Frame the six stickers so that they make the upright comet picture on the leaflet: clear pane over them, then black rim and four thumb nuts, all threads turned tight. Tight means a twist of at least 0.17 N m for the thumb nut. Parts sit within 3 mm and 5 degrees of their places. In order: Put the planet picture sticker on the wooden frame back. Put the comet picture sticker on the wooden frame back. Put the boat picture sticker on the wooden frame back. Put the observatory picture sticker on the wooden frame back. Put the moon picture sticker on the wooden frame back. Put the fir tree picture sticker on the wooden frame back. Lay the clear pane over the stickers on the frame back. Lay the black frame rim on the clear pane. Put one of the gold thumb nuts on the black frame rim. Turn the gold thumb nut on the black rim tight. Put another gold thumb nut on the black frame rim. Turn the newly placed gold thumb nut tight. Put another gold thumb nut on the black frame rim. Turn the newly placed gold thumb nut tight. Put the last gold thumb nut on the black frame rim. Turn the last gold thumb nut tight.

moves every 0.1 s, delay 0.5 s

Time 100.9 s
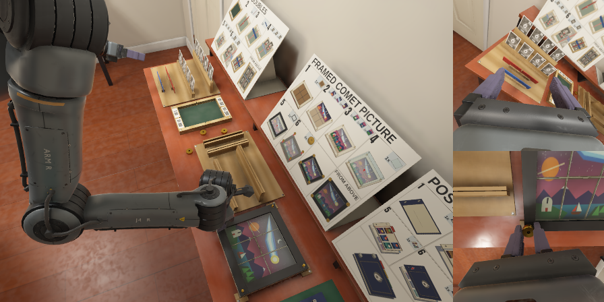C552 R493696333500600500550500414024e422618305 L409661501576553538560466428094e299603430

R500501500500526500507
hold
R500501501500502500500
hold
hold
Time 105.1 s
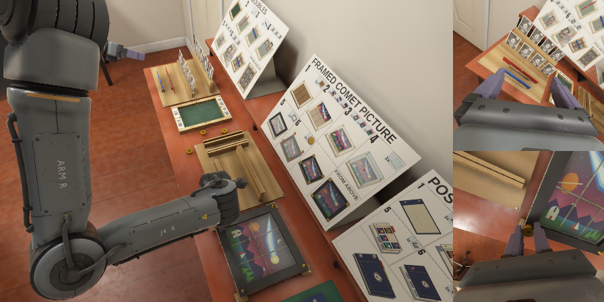C552 R493696332500600500566500425024e435610286 L409661501576553538560466428094e299603430

R500499500500511500500
hold
hold
hold
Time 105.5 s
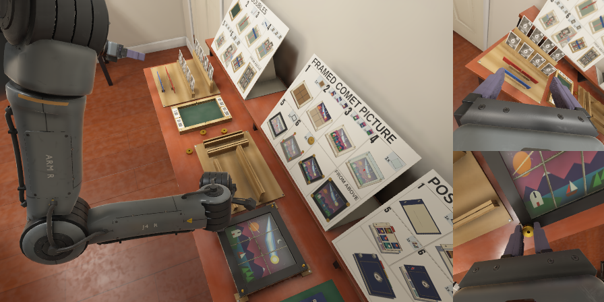C552 R493696332500600500492500400024e423617301 L409661501576553538560466428094e299603430

hold
hold
hold
hold
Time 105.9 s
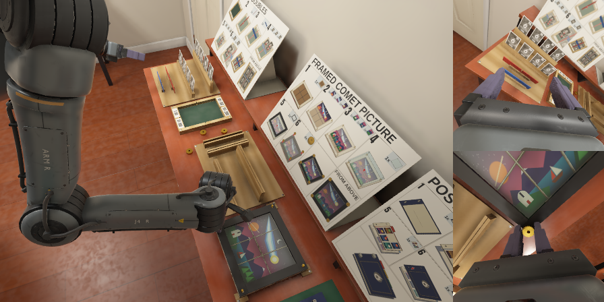C552 R493696332500600500474500404032e422617304 L409661501576553538560466428094e299603430

hold
R500501500
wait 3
R500500501500492500500
R500500501500483500500
R500500500500470500500e514493477
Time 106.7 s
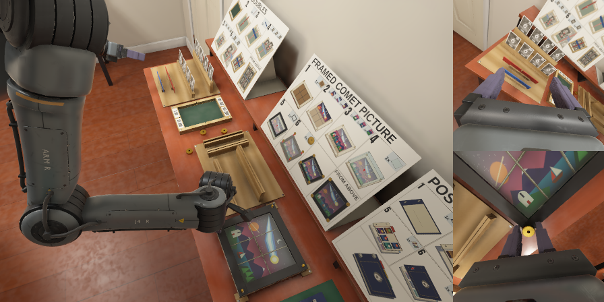C552 R493696332500600500474500403031e422617304 L409661501576553538560466428094e299603430

R500500500500459500500
R500500500500454500500e525486467
R501500500500454500500
R500500500500454500500e526484473
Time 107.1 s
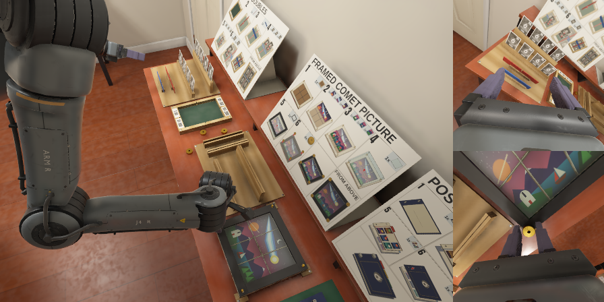C552 R493696333500600500486500401031e424616300 L409661501576553538560466428094e299603430

R500499500500454500500
R500500500501454500500e527483478
R500500500501457501486
R500500500500473500500
